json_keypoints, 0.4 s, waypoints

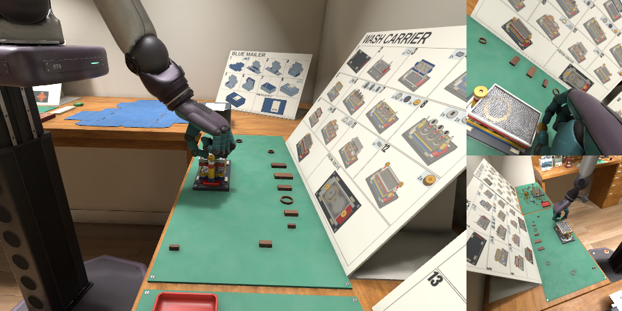R 525 -51 950, 0 0 -100, 99 17 0, 3, tips 17 34 106, 19 60 108, 6 44 72, -10 40 64, -22 40 58. Base. Camera 690 -547 1186, -21 89 -39, 97 24 3
{"arm": {"points": [525.2, -51.0, 1070.1, 514.1, -53.1, 950.0, 536.9, -49.2, 950.1], "thumb": [17.3, 33.9, 106.2], "index": [19.5, 59.8, 108.4], "middle": [6.4, 44.3, 71.8], "ring": [-9.8, 40.4, 64.4], "little": [-21.6, 40.1, 58.5]}, "base": [0.0, 0.0, 0.000]}

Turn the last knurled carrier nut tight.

{"arm": {"points": [525.0, -50.4, 1069.5, 511.4, -53.0, 949.5, 539.0, -48.3, 949.5], "thumb": [19.4, 30.7, 106.1], "index": [17.7, 64.3, 108.3], "middle": [6.4, 44.3, 71.9], "ring": [-9.8, 40.4, 63.7], "little": [-21.3, 40.1, 58.1]}, "base": [-0.2, 0.0, 0.000]}
